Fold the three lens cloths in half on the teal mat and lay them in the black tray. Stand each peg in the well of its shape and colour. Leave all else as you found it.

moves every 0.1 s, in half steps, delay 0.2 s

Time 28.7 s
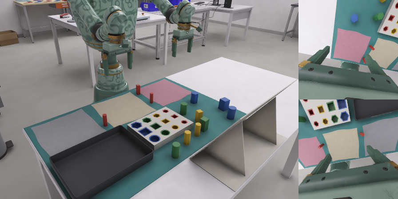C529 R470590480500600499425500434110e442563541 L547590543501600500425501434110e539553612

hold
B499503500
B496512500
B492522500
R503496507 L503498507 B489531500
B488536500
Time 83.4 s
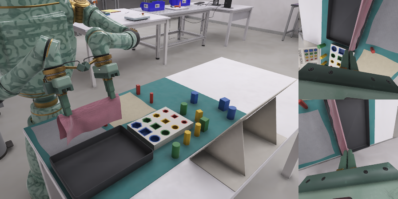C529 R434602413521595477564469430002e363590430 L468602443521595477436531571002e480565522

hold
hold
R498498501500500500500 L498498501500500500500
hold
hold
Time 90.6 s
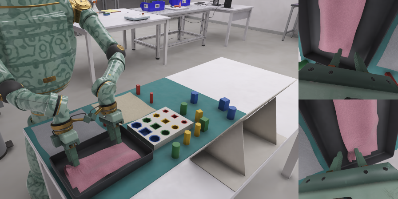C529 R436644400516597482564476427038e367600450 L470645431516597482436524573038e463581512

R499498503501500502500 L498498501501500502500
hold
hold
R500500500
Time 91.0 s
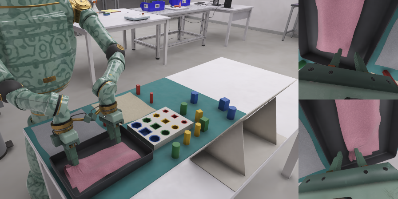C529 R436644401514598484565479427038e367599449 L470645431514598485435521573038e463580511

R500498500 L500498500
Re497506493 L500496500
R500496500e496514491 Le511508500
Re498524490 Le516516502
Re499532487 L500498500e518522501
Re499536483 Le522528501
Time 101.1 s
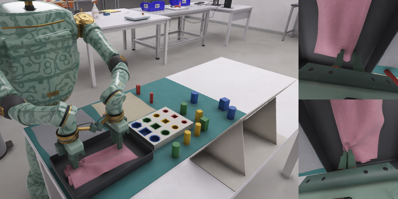C529 R437648399500600500566500425002e375608434 L472649428502600498434502575026e467591501

L499508503500500500496
L500508500
hold
L501508502503500501500
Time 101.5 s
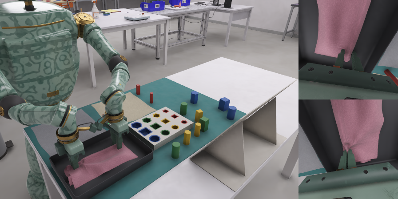C529 R437648399500600500566500425002e375608434 L472649428502600498434503575023e467591501

hold
hold
hold
L502508499501500502495
L504506498501500502490
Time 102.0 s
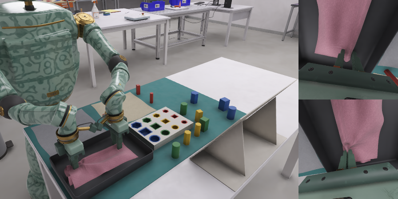C529 R437648399501600500566500425002e375608434 L472649428502600498434502575022e467591501

L505506498
L505506498500500500496
L505506496
L505506496502500499495
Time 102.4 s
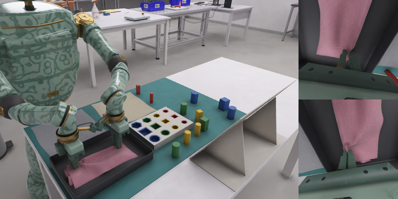C529 R437648399500600500566500425002e375608434 L472649427501600498434502575013e466590500

L505506498
L505506498
hold
L504504500
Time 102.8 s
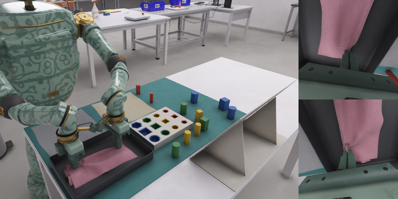C529 R437648399501600500566500425002e375608434 L473649426501600499434502575002e465589499

hold
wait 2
R501498497 L504496500499500498500
R505488496497502499500 L507486497
R509474490494502496500 L510472493497498497500
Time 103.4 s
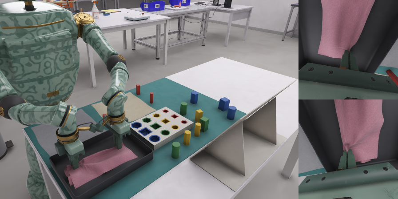C529 R437648399501600500566500425002e375608434 L473649426501600499434502575002e465589498

R513460485493500494500 L511460491496498495500
R519454479492498492500e508480483 L516454486493500494500
R524458474492500492500e512476484 L520456480492500492500
R525460472490500493500 L523458477492500492500
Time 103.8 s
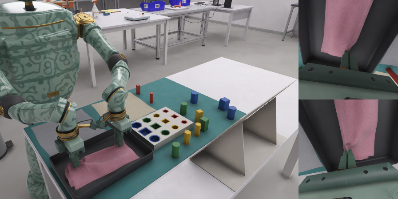C529 R439643397503600497566496425002e376606433 L475644425503600497434505575002e467587498

R526458469490500493500 L523460477492500492500
R526458469490500493500 L523460477492500492500
R526460469490500493500 L522460475492500492500
R526460469490500491500 L522458475490500491500
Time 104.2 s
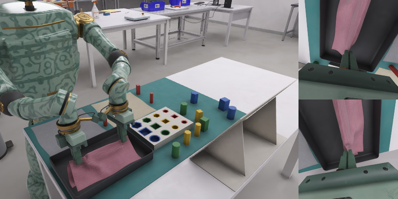C529 R445633390509599491566487426002e381599430 L480634419509599490434513574002e468581496

R527458471490500491500 L522458475490500491500
R525456472489500490500 L526456475489500490500
R525454472489500490500 L524456474489500490500
R523458472489500490500 L522456475489500490500
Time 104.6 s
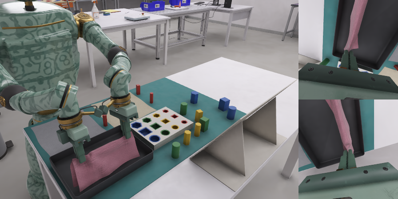C529 R450626384513598485565480427002e384594429 L485626414514598484435521573002e468577494

R520462476489500490500 L522462480489500490500
R512472484490500493500 L517472484492500492500
R509480490494500496500 L509482490496500495500
R504490494 L505490496
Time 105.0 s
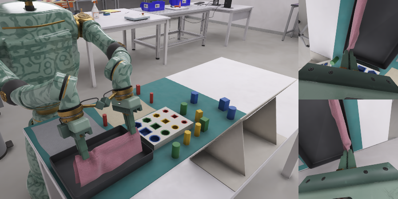C529 R455617379521595478563469428002e387589429 L490617409521595477437531571002e467573493

R499496498497500499500
R498498501
hold
hold
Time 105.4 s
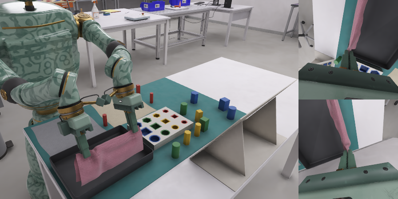C529 R457614377523594475562466429002e387587429 L491615407522594475438534571002e467571492

hold
hold
hold
R500504500 L500504500499500498500
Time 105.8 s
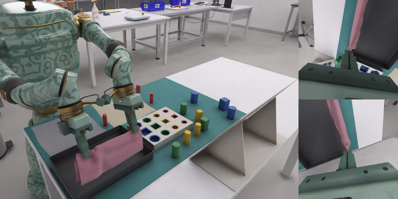C529 R457614377523594475562466430002e387588429 L491615407522594475438534571002e467571492

R501510497 L502510499
R505518496 L505518496
R506524493e499498498 L506522493
R506528493 L506526493
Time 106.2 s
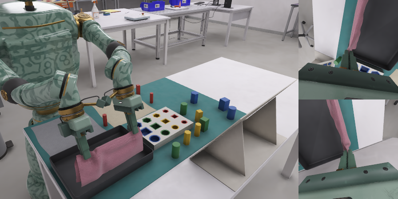C529 R457616377523594475562466430002e387588429 L491616407523594474438534570002e467572492

R504528494 L505528496
R497524503 L499526503
R490520511 L491520510
R484516518 L487516519
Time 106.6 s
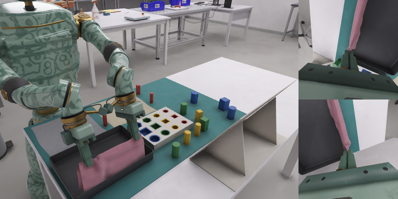C529 R458622375523594475562466429002e388587429 L492622406523594475438534571002e464573490

R481516521 L482516523
R479516522 L480518524
R478518520 L481518521e519518524
R480518520 L481518521
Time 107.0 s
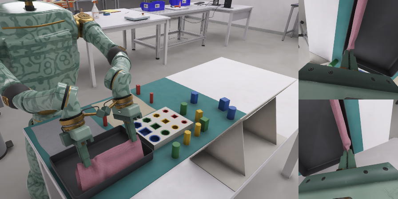C529 R455626379523594474562466430002e385594431 L489626409523594474438535570002e467578494

R481520521 L482520523
R481518521 L482520523
R480520520 L483518521
R480520520e479524507 L483520521
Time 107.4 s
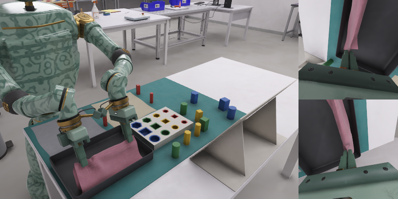C529 R451630384523594474562466430002e381602434 L485631414523594474438535570002e471582499

R482520519e479524507 L483520521
R483520521e481524511 L482520523
R481520521 L481520521
R480520520 L483520521
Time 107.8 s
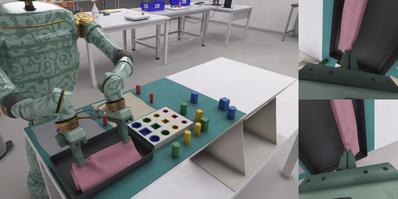C529 R447634388523594474562466430002e377608436 L482635418523594474438535570002e473586504

R480520520 L483520521
R481518521 L484518522
R481518521 L482518523
R480518520 L482518523
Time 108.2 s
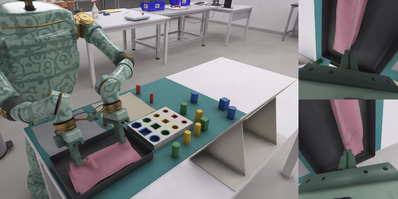C529 R443639392523594474562466430002e373613440 L478639422523594474438534570002e474590508

R480518520 L481518521
R480516520 L483516521
R484514518 L485514520
R489512514 L489510514
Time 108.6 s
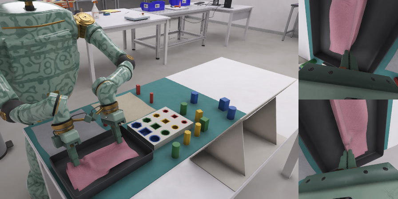C529 R439643397523594474562466430002e369618443 L474643427523594474438535570002e475593511

R491508508e489506500 L492506508
Re493504494
L499502503
L501500502
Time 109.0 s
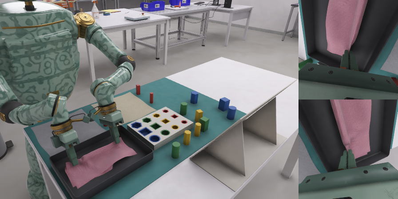C529 R437645399523594474562466430002e366621445 L472645429523594474438534570002e475595514

hold
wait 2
R499498503503500501510 L499498503501500502505
R495498504503500503500 L496498506503500503511
R492498508507502506500 L494498507507500506500
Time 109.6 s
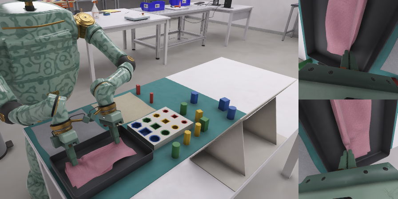C529 R437645399523594475562466430002e365621445 L472646429523594474438534570002e475595514

R491498510508500508511 L491496508510500507510
R490498511508500509500 L489496509510500509500
R490498511510500509510 L490496511510500509510
R490496511510500509500 L490496511510500509500
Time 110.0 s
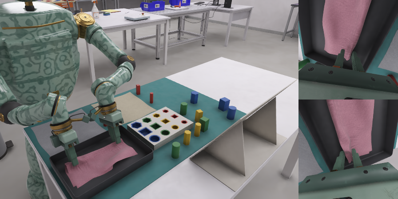C529 R436645400519596479563471428023e366620443 L471645431519596479437529572023e475595513

R490494511510500509504 L491492510508500509504
R493484510510500507500 L492484508508500508500
R495474504507500506503 L493474505507500506503
R495468502505500507500 L495466502506500504500
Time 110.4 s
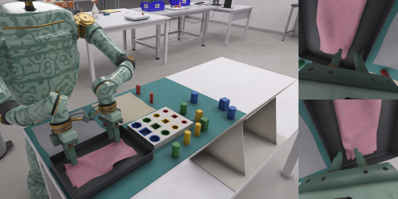C529 R434644403513598486565481426037e366618439 L468645433513598486435519574037e475593512

R496464502504500505500 L497466503506500504500
R498466501506500504500 L497468503504500505500
R498470501506500504504 L496470502504500505504
R498476501 L498476501
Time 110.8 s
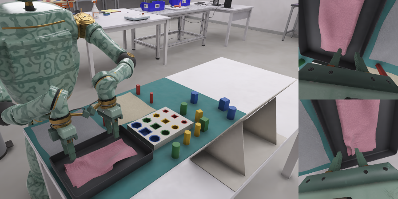C529 R433638403509599489565486426040e367614433 L468638434509599490435514574040e476590510

R498484501 L498484501503500501500
R498492501
hold
hold
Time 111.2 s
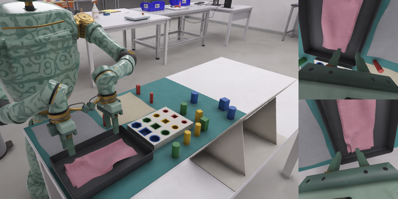C529 R433633403507599492566489425044e367610428 L467634434507599492434511575044e477587509

hold
L502502499501500502500
L505506498503500503496
L507514497504500505500
L511518495504500505492
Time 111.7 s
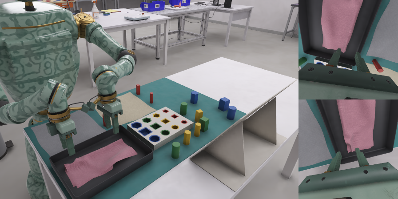C529 R433633403507599492566489425044e367610428 L467634434507600493434510575044e476586508

L513522494507500506500
L513522494507500506500
L507524497504500505500
L504526498
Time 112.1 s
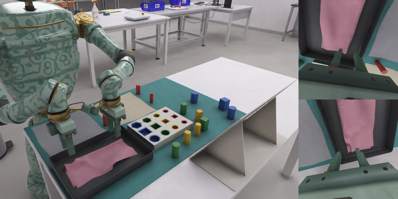C529 R433633403507599492566489425044e367610428 L470638433503600497434504575036e474587506

L502528499
L500528500
L500528500
L499524503
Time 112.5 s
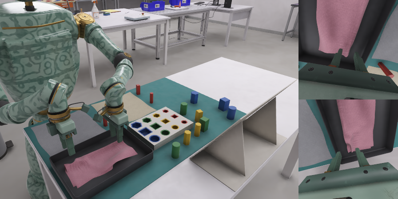C529 R433633403507599492566489425044e367610428 L471644432500600499434501575036e472589504

L499518503
L500510500
L500504500
L500504500500500500496
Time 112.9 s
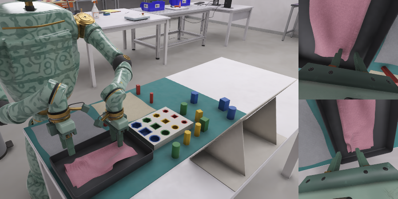C529 R433633403507599492566489425044e367610428 L471649432500600499434501575036e471591505

hold
L500504500503500501495
L502504499
L502504499500500500495
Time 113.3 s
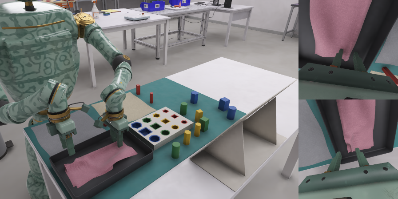C529 R433633403507599492566489425044e367610428 L471649432501600499434502575032e471591504

L503504497
L503504497500500500494
hold
L502504499501500502493
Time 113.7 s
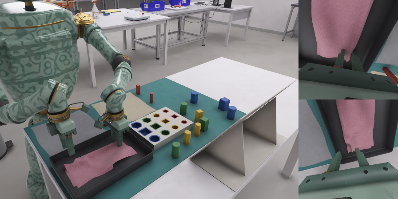C529 R433633403507599492566489425044e367610428 L472649431501600499434501575022e470591504

L503504497
L505504496500500500494
L505504496500500500494
L505504498
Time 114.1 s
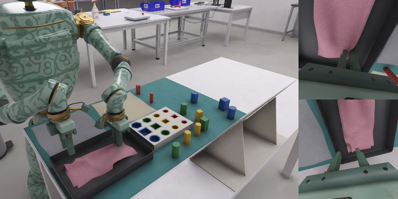C529 R433633403507599492566489425044e367610428 L472649430501600499434501575011e469590503

L504502498
L502502499
hold
hold
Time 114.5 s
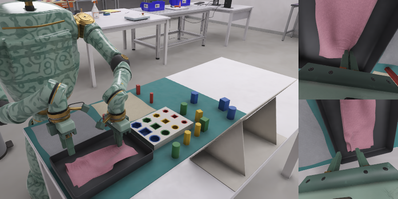C529 R433633403507599492566489425044e367610428 L473649430501600499434501575003e469590502

L498500501
L499496503499500498500
L497490503497500497500
L497484503494500496500
L496482506494500496500
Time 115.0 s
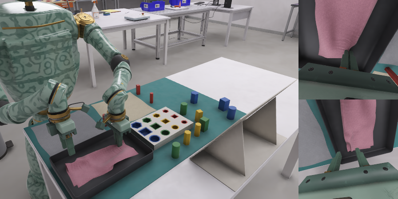C529 R433633403507599492566489425044e367610428 L473649429501600499434501575002e469590502

L496484506496500495500
L495486504496500495500
L495490504494500496500
L494492507494500496500
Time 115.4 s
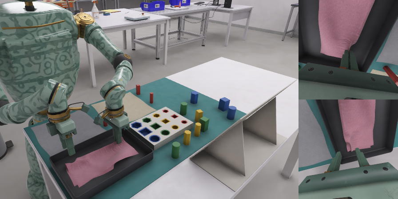C529 R433633403507599492566489425044e367610428 L473645430504600495434507575002e472590505

L494494507496500495500
L493494505495500493500
L494494507493500494500
L494496507494500496500
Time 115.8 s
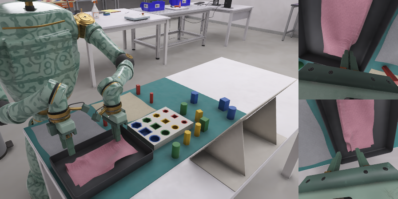C529 R433633403507599492566489425044e367610428 L472644431508599491434512575002e474591508

L494498507496500495500
L494502507496500495500
L492506508494500496500
L492508508494500496500
